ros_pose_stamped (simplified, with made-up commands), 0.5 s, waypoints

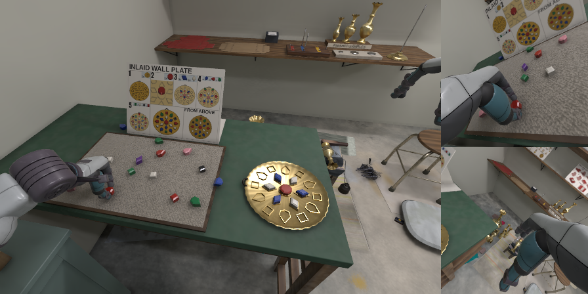R 643 -613 1140, 0 0 -100, 100 0 0, 119, tips 21 -13 152, 30 130 154, 6 130 155. L 640 308 895, 4 1 -100, -100 -8 -4, 12, tips 21 -34 153, 23 -78 155, 9 -54 93. Base. Camera 206 -9 1433, 74 -8 -67, -11 -99 0
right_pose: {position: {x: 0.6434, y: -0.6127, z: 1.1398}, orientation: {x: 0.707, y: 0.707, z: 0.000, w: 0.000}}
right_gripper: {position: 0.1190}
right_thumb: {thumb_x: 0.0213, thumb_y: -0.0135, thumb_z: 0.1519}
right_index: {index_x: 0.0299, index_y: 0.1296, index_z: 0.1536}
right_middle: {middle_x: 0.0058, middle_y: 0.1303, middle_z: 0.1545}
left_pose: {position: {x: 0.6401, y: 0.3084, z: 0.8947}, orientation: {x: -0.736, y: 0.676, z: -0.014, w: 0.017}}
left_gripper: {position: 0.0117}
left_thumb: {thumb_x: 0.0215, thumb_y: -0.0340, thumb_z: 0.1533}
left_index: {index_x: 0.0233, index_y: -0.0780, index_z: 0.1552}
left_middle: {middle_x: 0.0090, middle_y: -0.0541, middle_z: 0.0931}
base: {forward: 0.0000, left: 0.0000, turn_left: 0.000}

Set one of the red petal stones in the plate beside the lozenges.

right_pose: {position: {x: 0.6432, y: -0.6128, z: 1.1402}, orientation: {x: 0.707, y: 0.707, z: 0.000, w: 0.000}}
right_thumb: {thumb_x: 0.0213, thumb_y: -0.0134, thumb_z: 0.1520}
left_pose: {position: {x: 0.6407, y: 0.3083, z: 0.9114}, orientation: {x: -0.736, y: 0.676, z: -0.014, w: 0.018}}
left_gripper: {position: 0.0000}
left_thumb: {thumb_x: 0.0216, thumb_y: -0.0397, thumb_z: 0.1522}
left_index: {index_x: 0.0237, index_y: -0.0731, index_z: 0.1540}
left_middle: {middle_x: 0.0090, middle_y: -0.0540, middle_z: 0.0861}
